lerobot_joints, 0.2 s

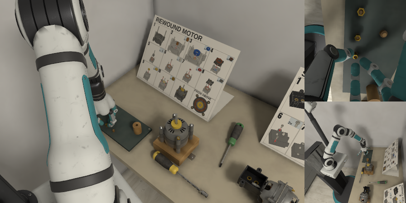R joints -65 42 106 0 32 102, 279 466 37, 0 -1 -100, 79 -61 0, 18, tips 0 -17 146, 113 -37 129, 10 13 147, -10 13 146, -113 -36 129. Torso joints 688. Base. Camera 70 -178 817, 39 57 -73, 79 -61 -6
{"j1.pos": -64.8, "j2.pos": 42.0, "j3.pos": 105.8, "j4.pos": -0.1, "j5.pos": 32.4, "j6.pos": 102.3, "grip.pos": 11, "thumb_x.pos": 0.0, "thumb_y.pos": -17.3, "thumb_z.pos": 146.5, "index_x.pos": 112.6, "index_y.pos": -36.6, "index_z.pos": 129.1, "middle_x.pos": 10.1, "middle_y.pos": 13.2, "middle_z.pos": 147.0, "ring_x.pos": -9.5, "ring_y.pos": 13.4, "ring_z.pos": 146.3, "little_x.pos": -112.7, "little_y.pos": -36.4, "little_z.pos": 129.4, "t1.pos": 687.9, "forward.pos": 0.0, "left.pos": 0.0, "turn_left.pos": 0.0}

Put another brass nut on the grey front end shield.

{"j1.pos": -64.7, "j2.pos": 43.1, "j3.pos": 105.7, "j4.pos": 0.5, "j5.pos": 31.0, "j6.pos": 101.2, "grip.pos": 12, "thumb_x.pos": 0.0, "thumb_y.pos": -17.6, "thumb_z.pos": 146.9, "index_x.pos": 112.7, "index_y.pos": -36.5, "index_z.pos": 129.0, "middle_x.pos": 10.1, "middle_y.pos": 13.3, "middle_z.pos": 147.0, "ring_x.pos": -9.3, "ring_y.pos": 13.3, "ring_z.pos": 146.3, "little_x.pos": -112.8, "little_y.pos": -36.3, "little_z.pos": 129.5, "t1.pos": 688.0, "forward.pos": 0.0, "left.pos": 0.1, "turn_left.pos": 0.0}
